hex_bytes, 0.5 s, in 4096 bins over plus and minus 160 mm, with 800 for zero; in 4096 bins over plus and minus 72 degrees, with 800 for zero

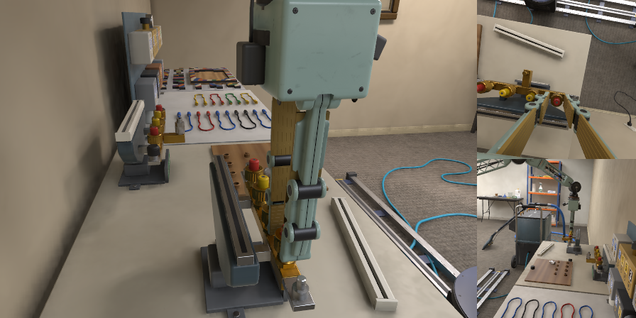R 61 228 333, 0 100 0, 19 0 -98, 39. Base. Camera 379, 0 39 92, 100 -1 0

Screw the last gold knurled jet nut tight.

8008008008008007FADF7800800800
